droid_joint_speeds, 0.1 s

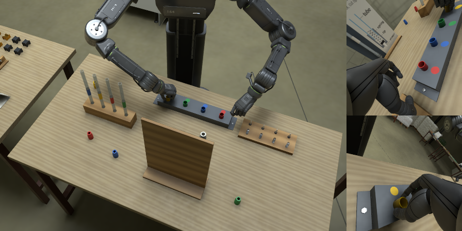R joints 76 33 -112 96 114 -44 -74, 394 -50 52, 0 -1 -100, -47 89 -1, 14, tips 14 20 104, 13 56 105, 6 38 52, -8 35 47, -18 35 43. L joints 17 55 -25 101 74 -59 -30, 483 277 93, 0 -1 -100, -66 75 0, 27, tips 13 -11 91, 13 -66 92, 5 -37 62, -8 -34 55, -18 -33 50. Torso joints 809. Base. Camera 1362 63 1287, -57 -5 -82, -9 100 0

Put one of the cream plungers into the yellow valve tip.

[0.20, 0.18, 0.02, 0.32, -0.11, 0.04, 0.20, 0.68, 0.000, 0.000, 0.000, -0.005, 0.014, 0.000, 0.000, -0.006, 0.017, 0.000, -0.005, 0.016, 0.000, 0.000, 0.010, -0.03, -0.02, 0.07, -0.52, 0.26, 0.07, -0.55, 0.79, 0.000, 0.000, 0.000, 0.003, 0.010, 0.002, 0.000, 0.000, 0.000, 0.000, 0.000, 0.000, 0.000, 0.000, 0.000, 0.000, 0.000, 0.000, 0.00]
